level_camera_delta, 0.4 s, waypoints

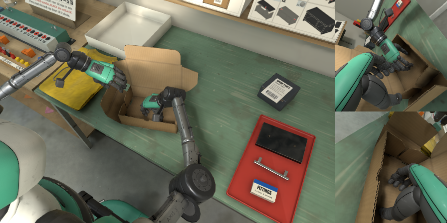R -111 820 529, 0 100 0, -87 -1 49, 56, tips 15 9 125, 21 79 126, 4 80 126, -13 77 121, -27 79 109. L -249 674 573, 17 96 21, -93 9 35, 49, tips 15 -15 124, 21 -78 125, 4 -79 126, -13 -79 122, -27 -81 110. Base. Camera 838, -5 83 56, 100 6 0

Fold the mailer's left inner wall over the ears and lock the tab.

R509494496500500500488t500507500i500498500m500496499r501500500l499500500 L469498512478502475501t500501500i500499500m500499500r500499500l500500500 B500500500
